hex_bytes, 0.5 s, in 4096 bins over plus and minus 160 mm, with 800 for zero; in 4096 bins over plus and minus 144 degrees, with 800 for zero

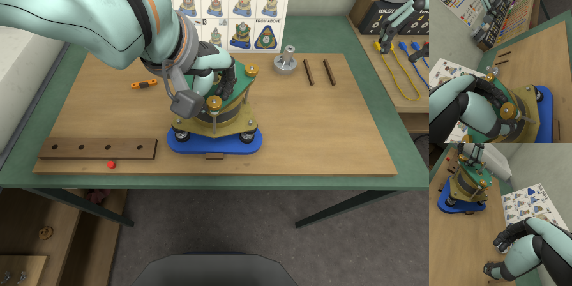R 302 215 293, -1 100 0, -81 0 59, 29, tips 12 18 105, 20 60 105, 6 60 105. L -2 255 224, 0 100 0, -68 0 -73, 29, tips 13 -18 105, 20 -60 105, 5 -60 105. Base. Head 0 46. Camera 1239, 0 87 49, 100 0 0

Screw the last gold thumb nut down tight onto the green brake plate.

800800800800800800A3380080080080080080080080080081D8008077FF8017D6C457FC7F380A80386B80380186B80A800800800800800
